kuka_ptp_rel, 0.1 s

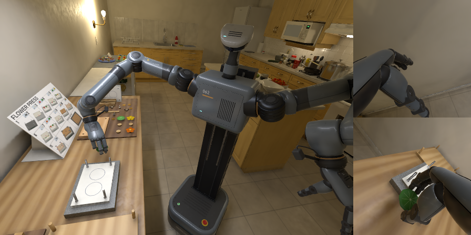R joints 79 93 -99 91 146 -54 -80, 517 -409 955, 0 1 -100, 36 93 1, 52, tips 17 13 124, 27 82 125, 6 81 125, -13 40 64. L joints 61 136 -60 130 -97 71 -99, 379 442 1116, -1 0 -100, -50 -87 1, 96, tips 17 13 122, 29 -106 123, 6 -107 125, -18 -107 121. Torso joints 694. Camera 839 223 1548, -72 -45 -53, -57 82 8

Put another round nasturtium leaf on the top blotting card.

R: PTP_REL {A1 0.45, A2 -3.67, A3 1.02, A4 -2.05, A5 -0.98, A6 0.41, A7 2.65}
R: GRIP(49.8)
L: PTP_REL {A1 0.02, A2 -0.01, A3 0.06, A4 0.03, A5 0.01, A6 0.07, A7 0.03}
